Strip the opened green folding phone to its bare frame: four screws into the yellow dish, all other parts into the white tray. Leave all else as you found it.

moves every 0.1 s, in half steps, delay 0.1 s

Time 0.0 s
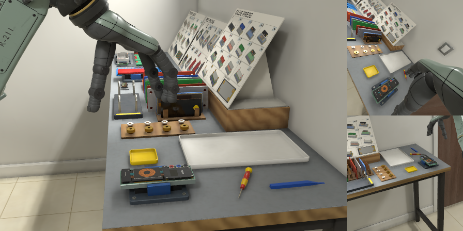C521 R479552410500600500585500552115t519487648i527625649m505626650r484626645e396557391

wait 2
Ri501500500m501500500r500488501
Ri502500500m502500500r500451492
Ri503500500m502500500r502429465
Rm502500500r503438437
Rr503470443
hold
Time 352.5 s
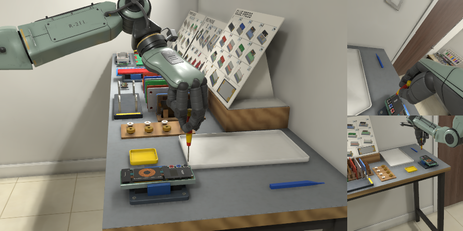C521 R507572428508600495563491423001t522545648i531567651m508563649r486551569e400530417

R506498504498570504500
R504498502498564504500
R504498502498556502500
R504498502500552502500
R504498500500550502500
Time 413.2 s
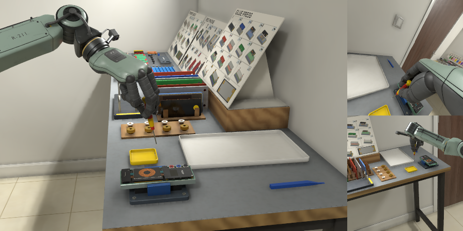C521 R481572450532595503575477438001t522545648i532567651m508563649r487551570e372538409

R481542521t501504499
R490540514i498494498
R496524506t500503499r500500501
R498508502r500499502
hold
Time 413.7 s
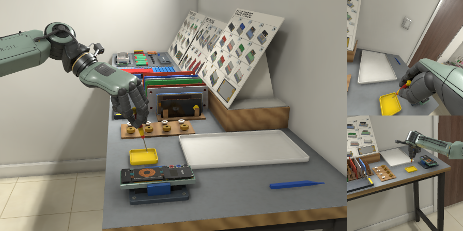C521 R476581455532595505579476443001t522545649i531567651m508563649r487551570e369538407

hold
hold
R510510502
R520518505
R522514505
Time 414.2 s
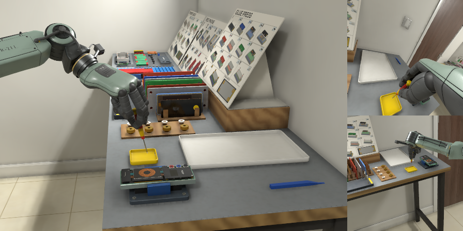C521 R477582455532595505579476443001t521544649i531567651m508563649r487550571e369538408

R518508503t501505499m500501501
R514504500
R512500500t501504499
R506498502
R500498500
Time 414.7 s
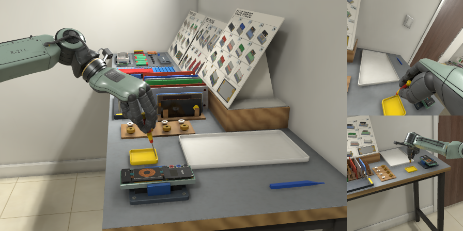C521 R482584456532595505579476443001t521545649i531567651m508563649r487550571e372538410

R492494496
R482488491
R470484485
R467484483
R478490487
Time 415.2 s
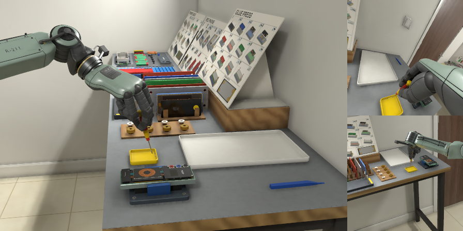C521 R478582454532595505579476443001t522545649i531567651m508563649r487550571e369538408

Rt501505498
hold
Rt500504499
hold
hold
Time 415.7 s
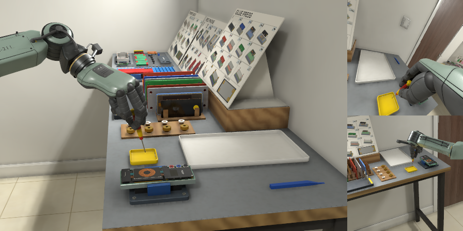C521 R476581453532595505579476443001t522545648i531567651m508563649r487550571e367539406

R508478490
R519458477500504502500
R533456465502520504500
R548466456500538508500
R558480452500552512500
